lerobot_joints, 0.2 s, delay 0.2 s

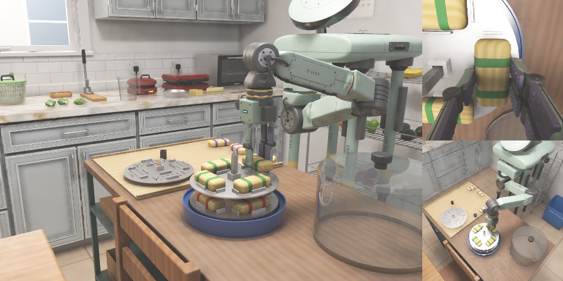R joints -81 109 72 93 70 106 73, 646 259 134, 0 0 -100, -100 1 0, 39. Torso joints 585. Base. Camera 1238 951 417, -53 -81 -26, -84 55 0
{"j1.pos": -81.4, "j2.pos": 108.7, "j3.pos": 72.1, "j4.pos": 92.8, "j5.pos": 69.7, "j6.pos": 106.2, "j7.pos": 73.2, "grip.pos": 33, "t1.pos": 585.3, "forward.pos": 0.0, "left.pos": 0.0, "turn_left.pos": 0.0}

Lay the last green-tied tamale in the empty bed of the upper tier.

{"j1.pos": -81.8, "j2.pos": 107.5, "j3.pos": 73.1, "j4.pos": 94.3, "j5.pos": 70.7, "j6.pos": 105.0, "j7.pos": 72.7, "grip.pos": 29, "t1.pos": 585.4, "forward.pos": 0.0, "left.pos": 0.0, "turn_left.pos": 0.0}
